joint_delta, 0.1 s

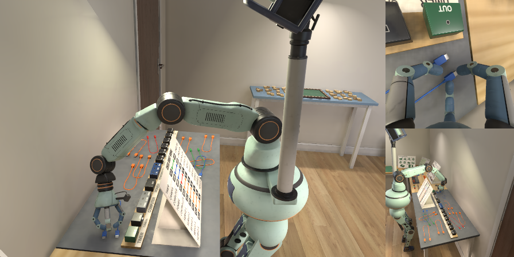R joints -12 68 64 35 55 -62, 557 244 27, -20 46 -87, 67 71 22, 30, tips 0 -23 133, 20 11 132, -20 11 132. Torso joints 313. Base. Camera 207 1064 843, 5 -91 -41, -100 -8 4

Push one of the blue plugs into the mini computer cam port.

R494537430489524527500t500500499i500500500m500500500
